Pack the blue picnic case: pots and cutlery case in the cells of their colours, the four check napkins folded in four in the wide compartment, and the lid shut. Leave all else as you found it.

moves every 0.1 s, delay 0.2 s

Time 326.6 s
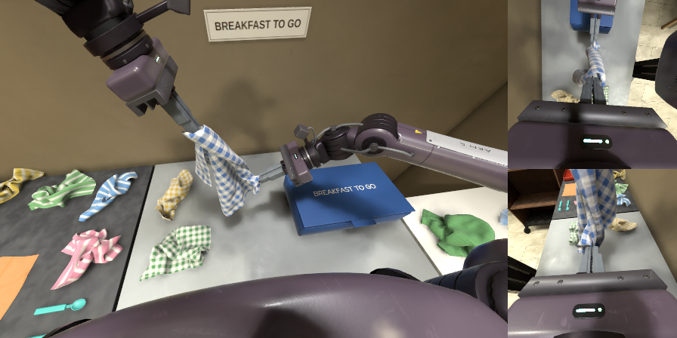C552 R504600317415551487485500599002e622554276 L472553311533594505516500401002e396502253 E492552

R500499499500500500540
R500500499500500500540
R499500499500500500540
hold
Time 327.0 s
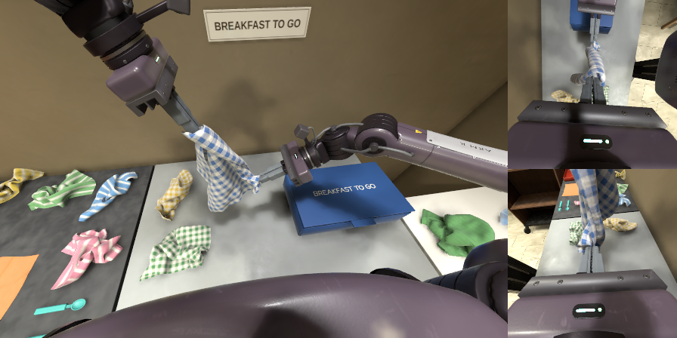C552 R504600317415551487485500599005e622554276 L472553311533594505516500401002e396502253 E492552

hold
hold
hold
R500499498
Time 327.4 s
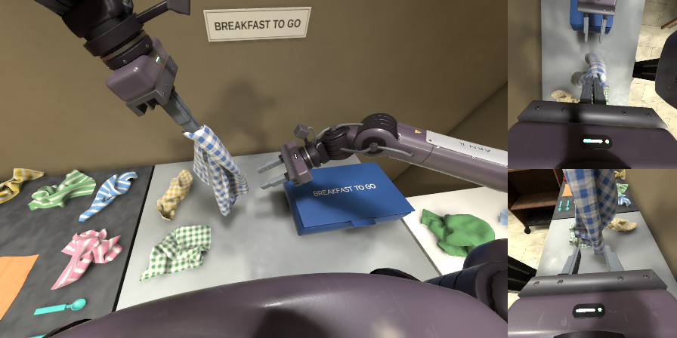C552 R504600317415551486485501599045e622554276 L472553311533594505516500401002e396502253 E492552

hold
hold
hold
hold
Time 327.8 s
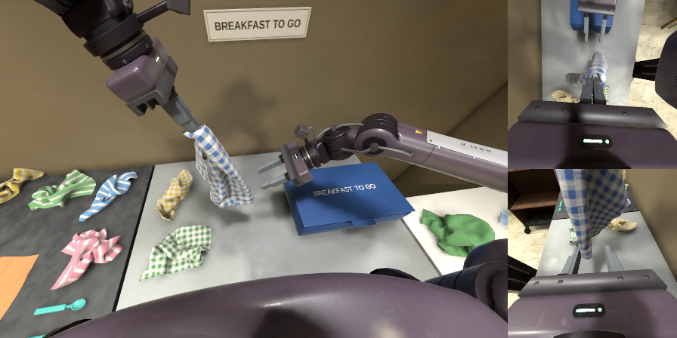C552 R504600317415551486485501599045e622554276 L472553311533594505516500401002e396502253 E492552

R499499499
R498500499
R498500499
hold
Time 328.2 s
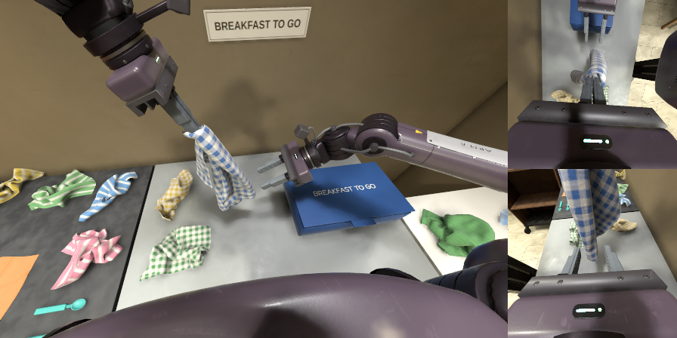C552 R504600317415551486485501599045e622554276 L472553311533594505516500401002e396502253 E492552

hold
hold
hold
R504507499500500505500
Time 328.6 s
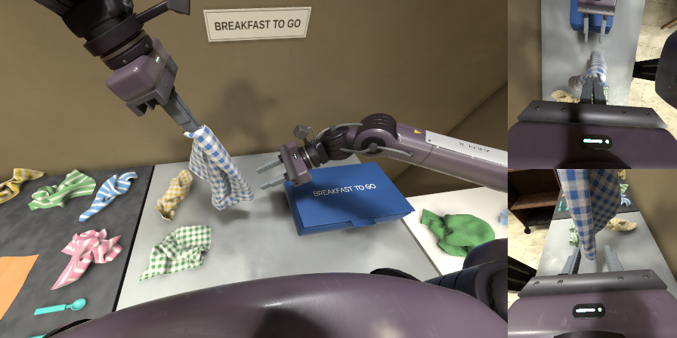C552 R503600317415551486485501599045e622554276 L472553311533594505516500401002e396502253 E492552

R510515500499500510500
R512517500498500512500
R512517500499500512500
R512518500499501511500
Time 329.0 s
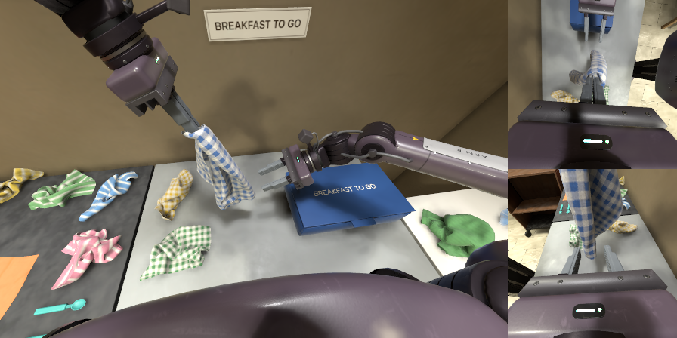C552 R506604317411544486485500599045e623556274 L472553311533594505516500401002e396502253 E492552

R512517500498501511500
R511517500498500511500
R510516500499500511500
R507510499500500507500
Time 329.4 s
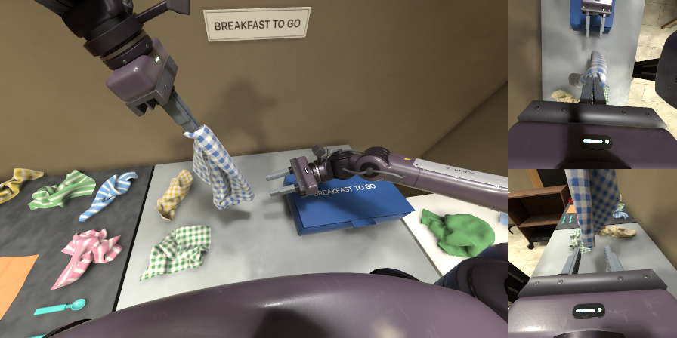C552 R511612317405527486485500599045e624559271 L472553311533594505516500401002e395502253 E492552

hold
hold
hold
hold
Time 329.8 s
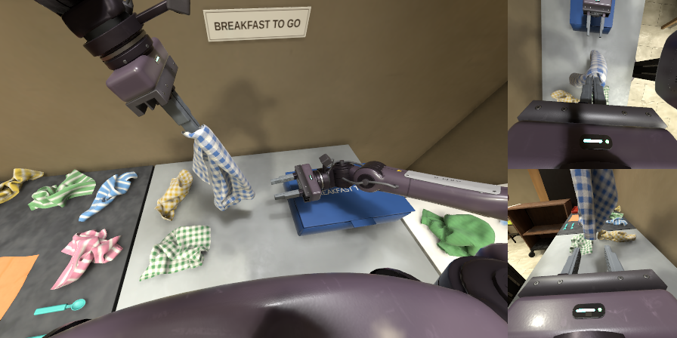C552 R514616318403517485485500599045e624561271 L472553311533594505516500401002e395502253 E492552

L499499499
hold
hold
hold
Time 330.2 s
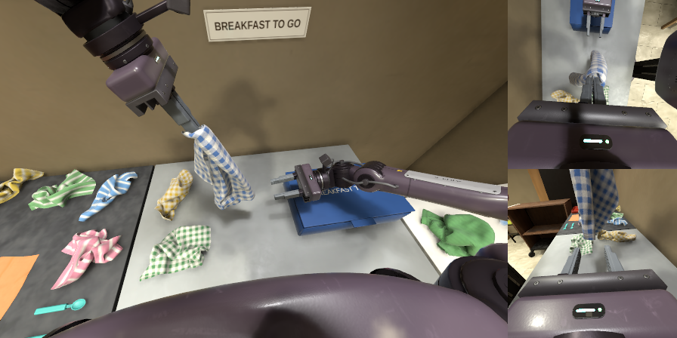C552 R514616318403517485485500599045e624561271 L472553311533594505516500401002e396502254 E492552

hold
hold
hold
hold
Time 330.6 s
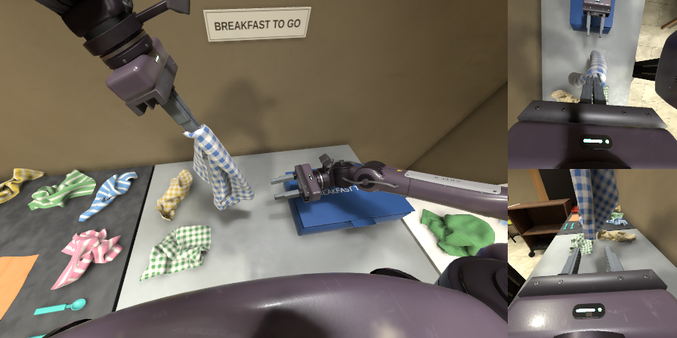C552 R514616318403517485485500599045e624561271 L472553311533594505516500401002e396502253 E492552

hold
hold
hold
hold
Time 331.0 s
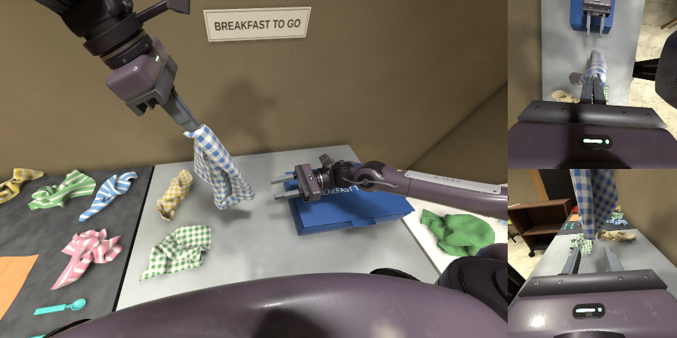C552 R514616318403517485485500599045e624561271 L472553311533594505516500401002e396502253 E492552

hold
hold
hold
hold
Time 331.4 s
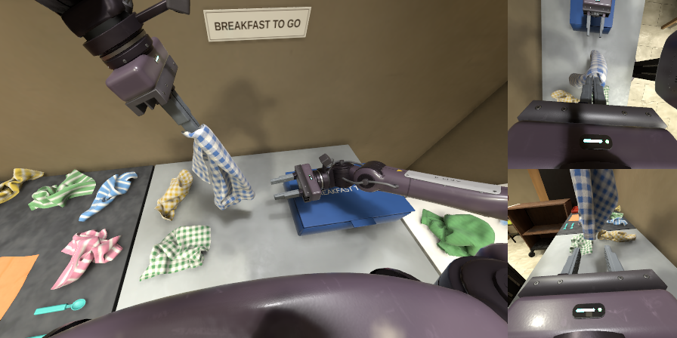C552 R514616318403517485485500599045e624561271 L472553311533594505516500401002e396502253 E492552

hold
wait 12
L500500498498506505500e518484500
L500500499496512510500
L501500499496514512500e540473504
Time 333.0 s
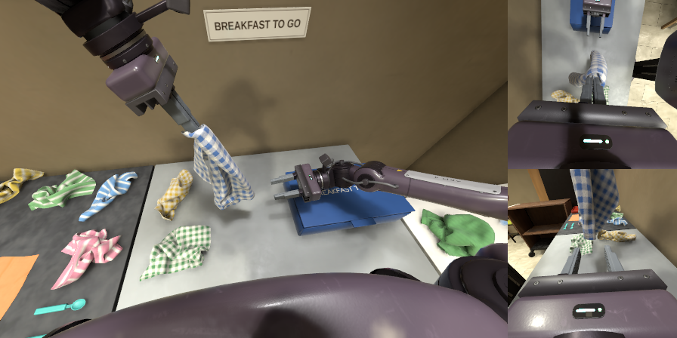C552 R514616318403517485485500599045e624561271 L472553311533594505516500401002e396502253 E492552

L502500499497514511500e543473499
L501499499497513511500e547474495
L499499499496513511500
L499500499496513511500
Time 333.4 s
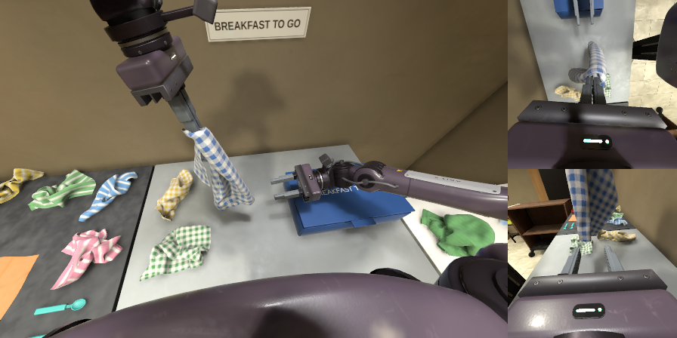C553 R514616318403517485485500599045e624561271 L473553312517598494496495400002e412490253 E492552

L499500499497513511500
L499499500497514511500
L499499500496514512500
L500499500496513512500
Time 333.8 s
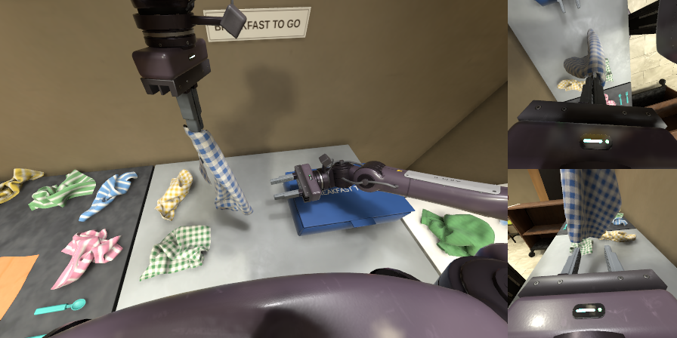C552 R514616318403517485485500599045e624561271 L473553312498599487478487403002e434483252 E492552

L500499500497513511500
L498500500503513508500
L497501500509513506500
L495501500511513505500
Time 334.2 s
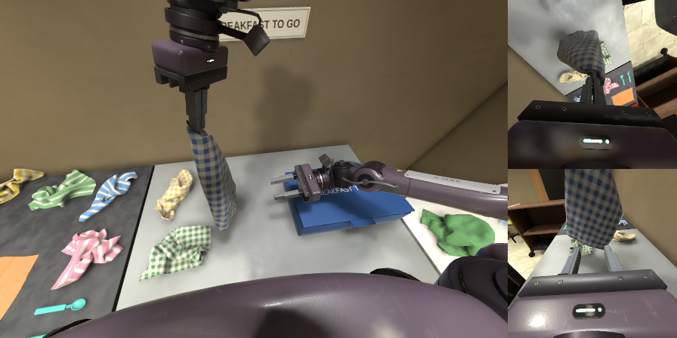C552 R514616318403517485485500599045e623561271 L473553313477596483462475411002e459482247 E492552

L496500500512513505500
L500500501512513505500e485497495
L501500501512512505500e484498499
L500500502511512505500e484498499
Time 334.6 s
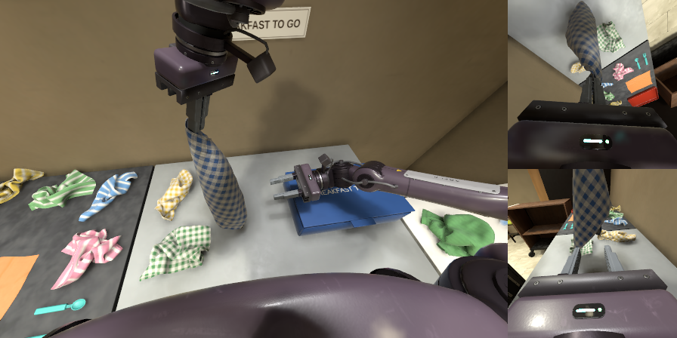C552 R514616318403517485485500599045e624561271 L472553314467594504446485417002e453479243 E492552

L499500501511513505500e485499498
L499500501512513505500e485499498
L499499500512512505500e486500499
L499499500511512506500
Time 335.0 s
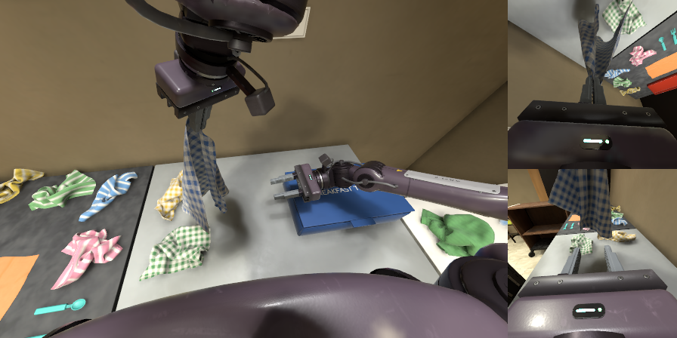C552 R514616318403517485485500599045e623561271 L472553315463589527431493428002e445479241 E492552

L500499501511513506500e489500499
L501498501512513505500
L500498500512513505500e487501499
L500498500511513505500
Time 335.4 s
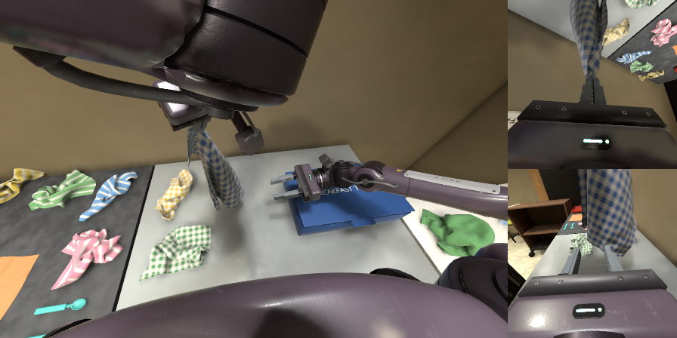C552 R514616318403517485485500599045e623561272 L473553316463579549419498442002e439478239 E492552

L501499500510512505500e492501501
L501499499506507503500
hold
hold
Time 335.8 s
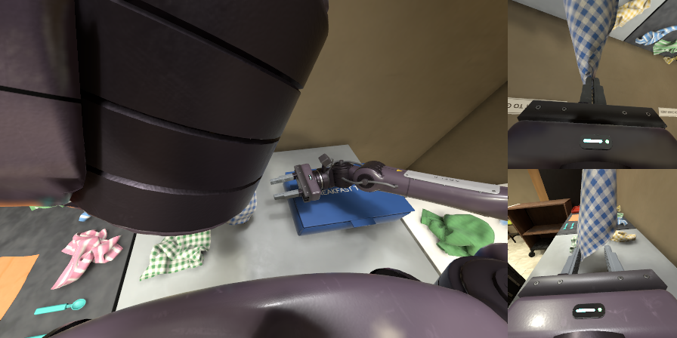C552 R514616318403517485485500599045e623562272 L474553317468566569409500458002e434479238 E492552

hold
hold
hold
L497500498501500500500
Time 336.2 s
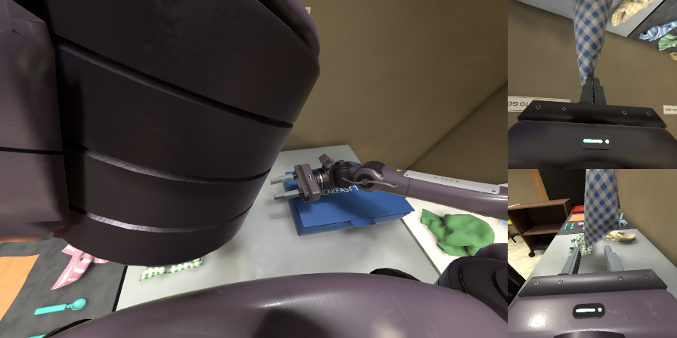C552 R514617318403517485485500599045e623562271 L474553317469564570408499460002e433479238 E492552

L496500498
hold
hold
hold
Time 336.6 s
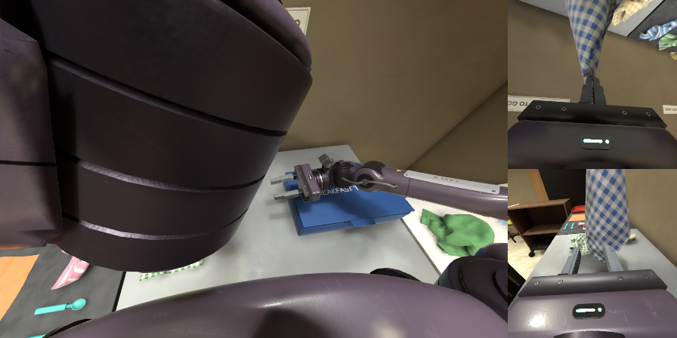C552 R514617318403517485485500599045e623562272 L473553317469564570408500460002e433479238 E492552

hold
hold
hold
hold
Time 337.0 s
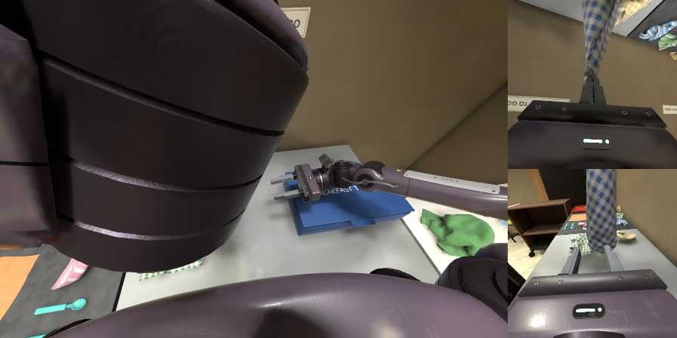C552 R514617318403517485485500599045e623562272 L473553317469564570408500460002e433479238 E492552

hold
hold
hold
hold
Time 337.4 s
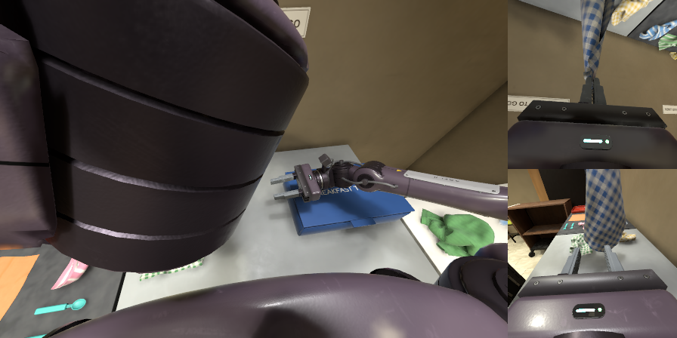C552 R514617318403517485485500599045e623562272 L473553317469564570408500460002e433479238 E492552

hold
hold
L498500498497495497500
L498500497494490494500
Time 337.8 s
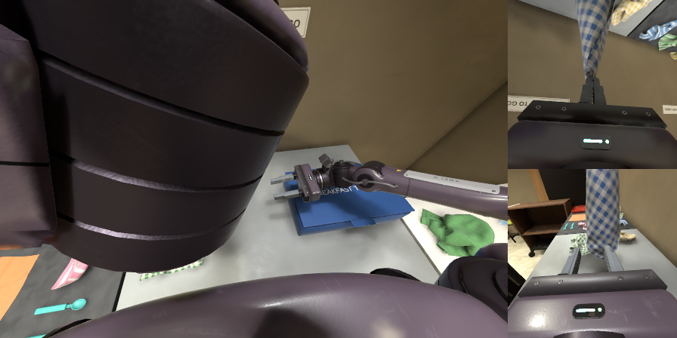C552 R514617318403517485485500599045e623562272 L473553317469564570408500460002e433479238 E492552

L499500497493489493500
L498500497492489493500
L498499497492489493500
L498499496493489493500
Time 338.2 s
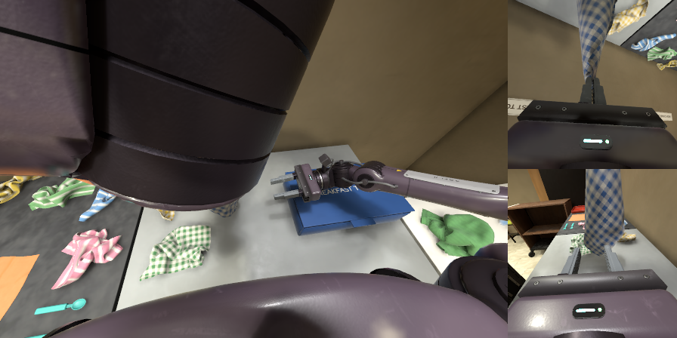C552 R514617318403517485485500599045e623562272 L473553316466571561414503449002e434479240 E492552

L498500496493489493500
L499500496493489493500
L499500496493489493500e506500502
L499499496493489493500e508498497
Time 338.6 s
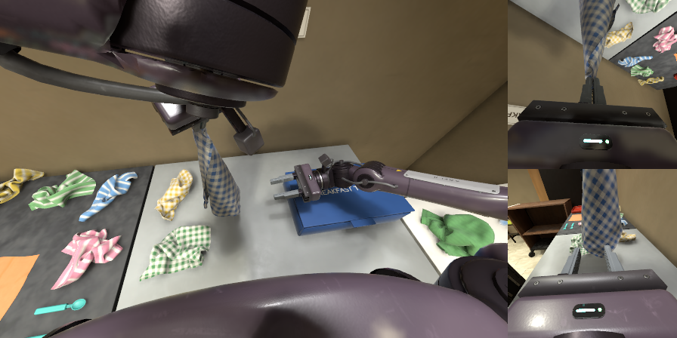C552 R514617318403517485485500599045e623562271 L472553315465582546424505435002e434480244 E492552

L499498496493489493500e506500501
L499499496493490493500
L499500497493490493500
L499499497493489493500e505501506
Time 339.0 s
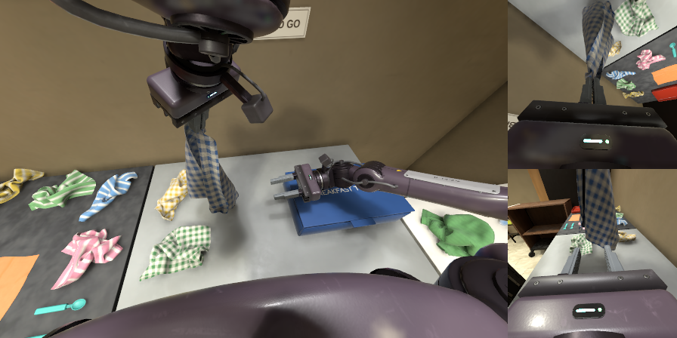C552 R514616318403517485485500599045e623561271 L472553314468590531437505422002e436480244 E492552

L500499496492489493500e508499501
L500499496493489493500e504501504
L499499496496489492500e495503507
L498500497498489492500
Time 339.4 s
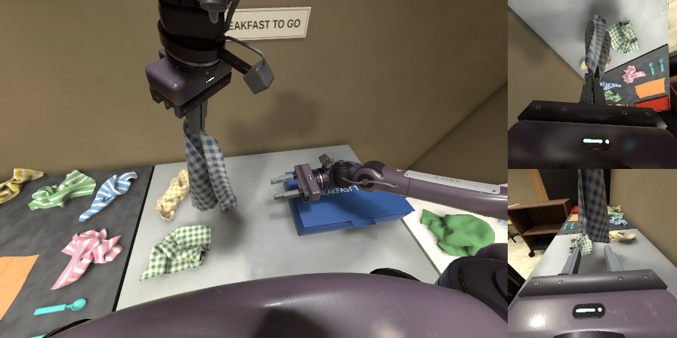C552 R514616318403517485485500599045e624561271 L473553313475595516451501413002e437480246 E492552

L497500497498489491500
L498500497499489491500
L498500498499489492500
L499500498498489492500
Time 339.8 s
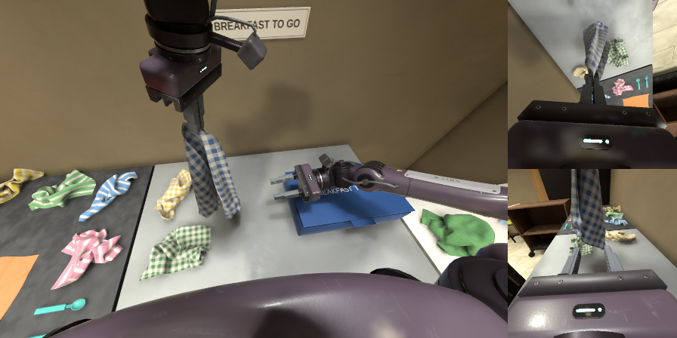C552 R514616318403517485485500599045e623561271 L473553312485599507467502406002e432482249 E492552

L499499497498489491500
L499499497499489491500
L498500497499489491500
L498499498499489491500
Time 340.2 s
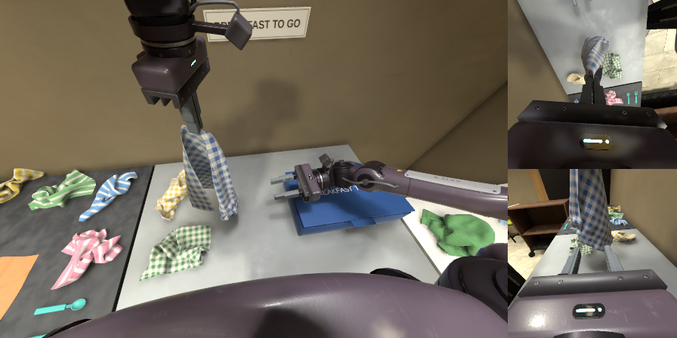C552 R514616318403517485485500599045e623561271 L472553312497600503484503401002e423485251 E492552

L498499498499490492500
L499499498499490492500
L499499498499489491500
L498499498498490491500
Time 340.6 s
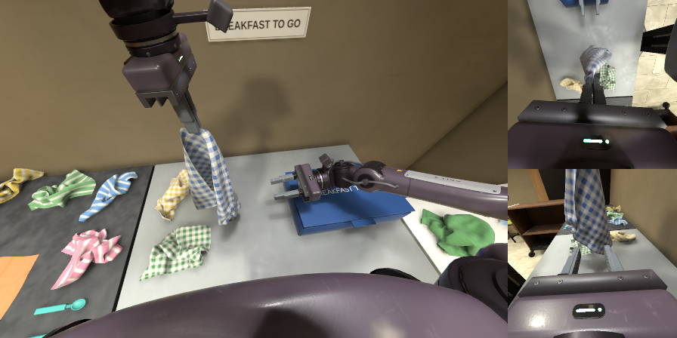C552 R514616318403517485485500599045e624561271 L472553311510599502501502400002e413489252 E492552

L498500498499494495500
hold
hold
L500499499500500500500
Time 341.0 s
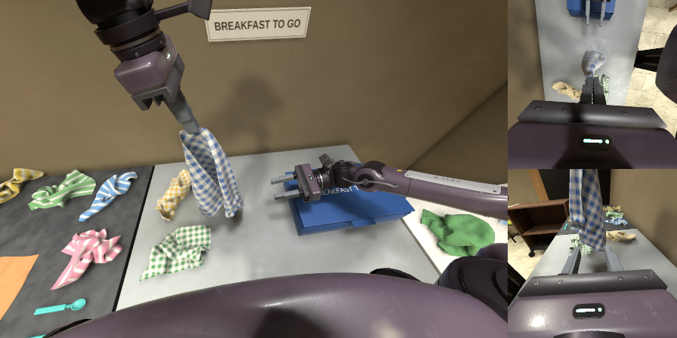C552 R514616318403517485485500599045e624561271 L472553311521598503515499401002e405494253 E492552

hold
hold
hold
hold
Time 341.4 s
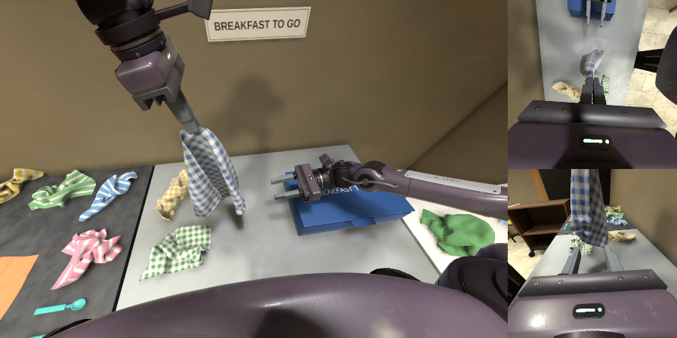C552 R514616318403517485485500599045e624561271 L472553311521598503515499401002e405494253 E492552

hold
hold
hold
hold
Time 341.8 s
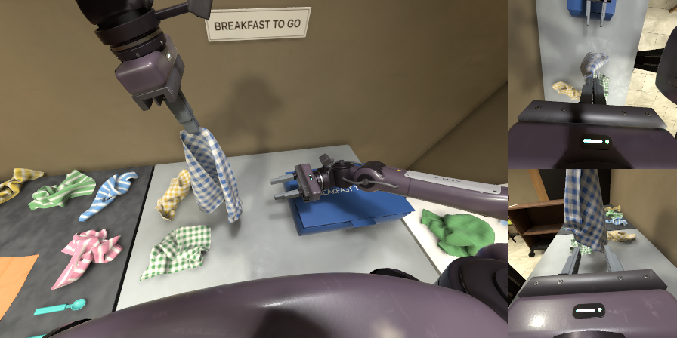C552 R514616318403517485485500599045e624561271 L472553311521598503515499401002e405494253 E492552

hold
hold
hold
hold
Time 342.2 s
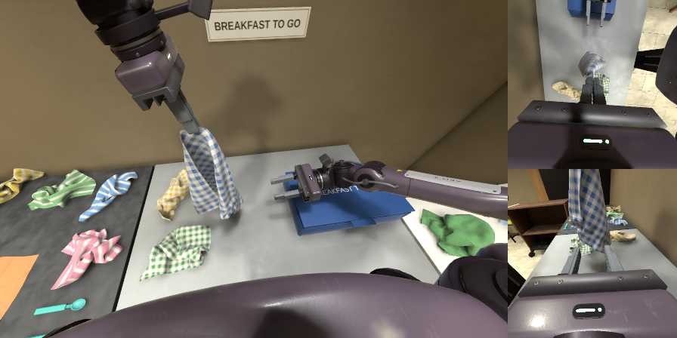C552 R514616318403517485485500599045e624561271 L472553311521598503515499401002e405494253 E492552

R503499498500500497491 L501500499501508501500
R508498496501500494500 L503500500501516501500e512492501
R510498496501500494500 L505499501501518501500
R510498496501500494500 L504499501501518502500
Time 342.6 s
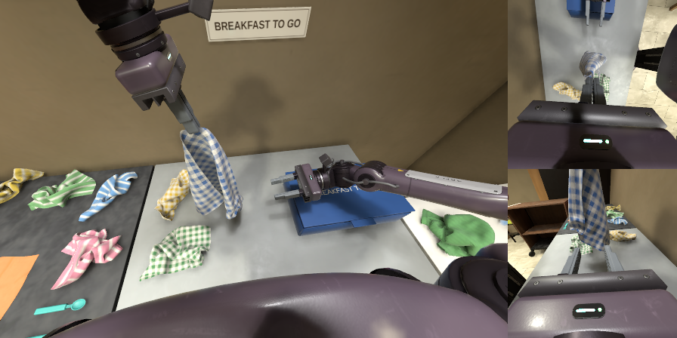C552 R515616318403519485485500599045e624561271 L472553311520598502510500401002e406494253 E492552

R510498497501500494500 L504499502501519502500
R509498497501500494500 L504500502501519501500
R509498497501500493500 L503500502501518501500
R509498496501499493500 L503499501501518502500
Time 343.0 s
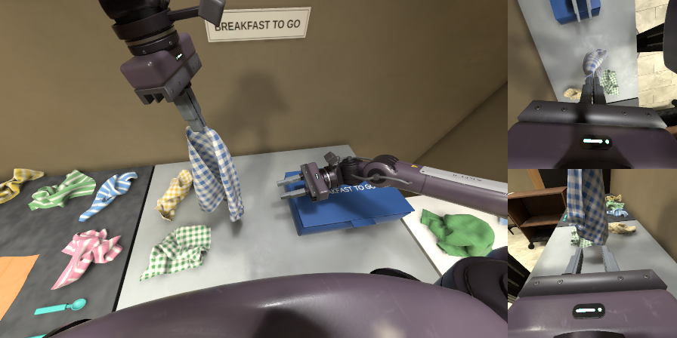C552 R520616317405528486485500599036e626558267 L475553313518598498481501402002e412490254 E492552

R509498496501499494500 L503499501502519502500
R509498496501500494500 L504500501502519501500
R510498497501500493500 L504499501501518501500
R510498497501500493500 L503499502501518502500
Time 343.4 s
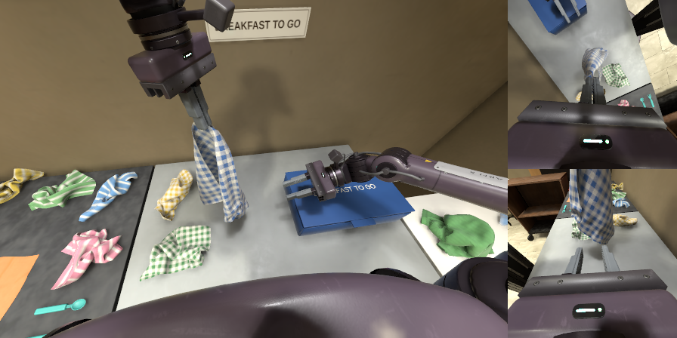C552 R524615315408537486485500599036e627556263 L477553314514599495454502411002e419488254 E492552

R509498496501500494500 L503500502501518502500
R509498497501500494500 L503500502501519501500
R509498497500500494500 L503499502501519501500
R509498496500500494500 L503499502501518501500e517498503
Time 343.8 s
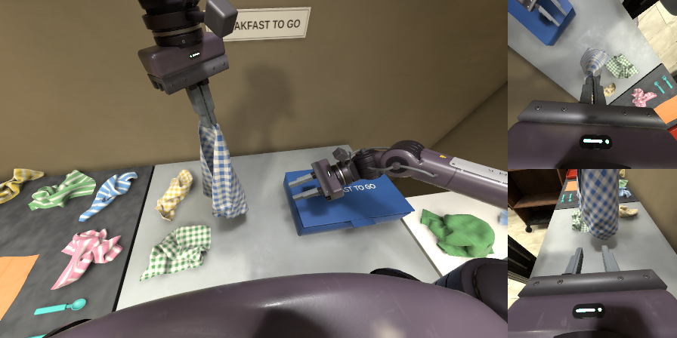C552 R529615315412546487485500599036e628554259 L479553316510599493431501428002e426485254 E492552

R509498496501499494500 L504499502501518502500e516500506
R509498497501499493500 L504500502502518502500e516500505
R507499497502499493500 L504500502502519501500
R505498496502498493500 L504499502501519499500
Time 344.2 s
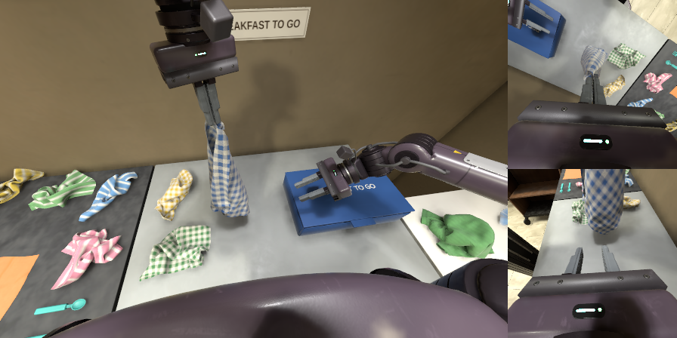C552 R533614314417554487485500599036e629553257 L481553317505600492413500451002e433484255 E492552

R504498495501498493500 L504499502501518499500e509501505
R504499496502497492500 L505500503502518500500e509502506
R504499497502497492500 L505500503502519500500e509502506
R504499496502498493500 L505499502501519499500e509502505
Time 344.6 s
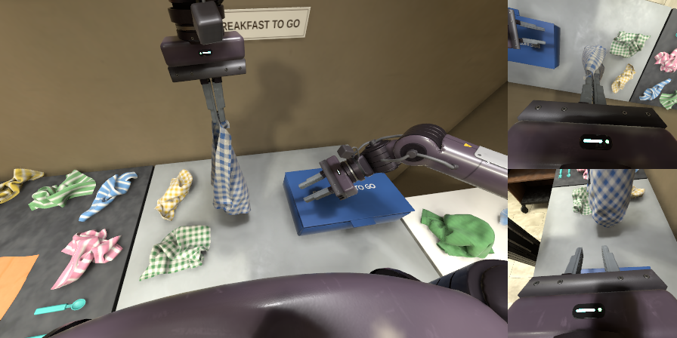C552 R536614312424563487482500598036e629553257 L483553319502600493402501478002e437483255 E492552

R504499495502498493500 L505500502501518499500
R505499495502497493500 L505500502502518499500
R504499495501497493500 L505499502502519500500e509501504
R504498496501498492500 L505499503501519500500
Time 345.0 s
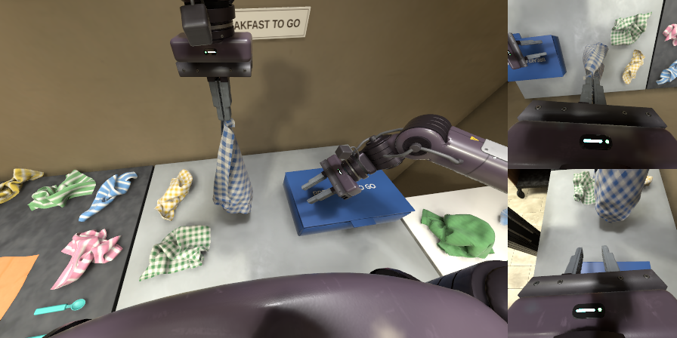C552 R539614311432572486479499598036e628552258 L486553321501600494400502507002e440484256 E492552

R505498497502498492500 L506500503501518499500
R505499496502497493500 L505500503502518499500
R504499495502497493500 L505499502502518500500
R504498496502498492500 L505499502501518500500
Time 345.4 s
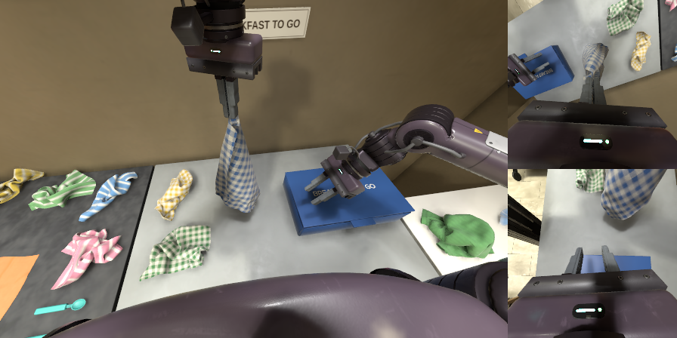C552 R541613310441580486475499597036e628552260 L489553323500600496406502535002e443484256 E492552

R505498496501498492500 L505499502501519499500
R505499496501497493500 L505500503502519499500
R504499496502497493500 L505500503502518499500
R504498497502497493500 L505500502501518500500
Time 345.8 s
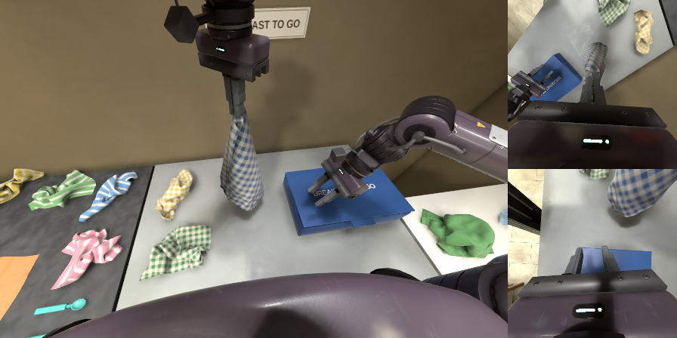C552 R544613309452586486471500596036e627552263 L491553325500600498421501561002e446483256 E492552

R503498497502497493500 L505499502501519500500e508503505
R502499498503497494500 L505500502501518499500
R502500499503496494500e497497509 L504501503500518499500
R501500499503496494500 L503501502500519500500
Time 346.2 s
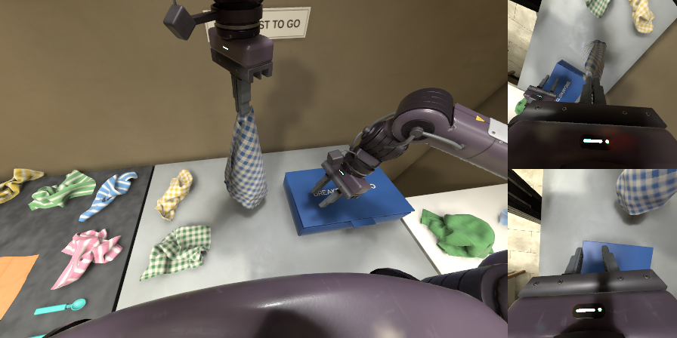C552 R546613308462591486467500594036e626552266 L494553326500600500441500581002e449484256 E492552

R501499499503497494500e496492508 L503500502500519500500
R501499498502497495500 L504500502500517500500
R501499499502498497500 L502500500501510500500
L500500499
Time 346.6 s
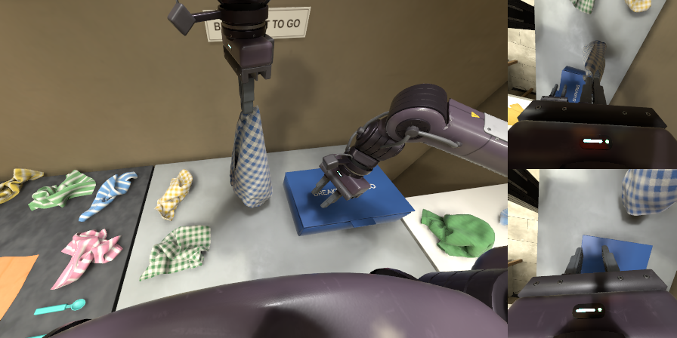C552 R547613308471595489462499592036e625549270 L496553328500600500467500594002e451484256 E492552

hold
hold
hold
R500499499501498498500e496492504 L501500500500508500500
